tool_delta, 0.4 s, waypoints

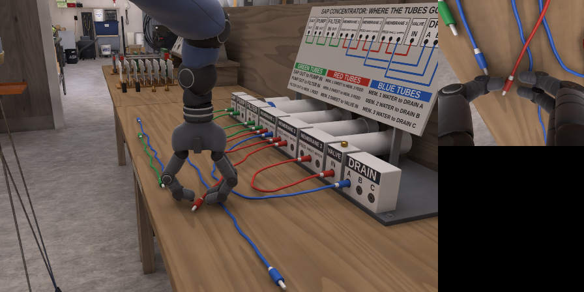R -40 376 750, 1 100 0, 100 -1 -2, 22, tips 0 -23 158, 15 22 160, -15 22 160. Base. Camera 391, 0 32 95, 100 0 0

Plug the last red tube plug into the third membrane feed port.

R500499511500501500499t500499500i500501500m500500500 B500500500
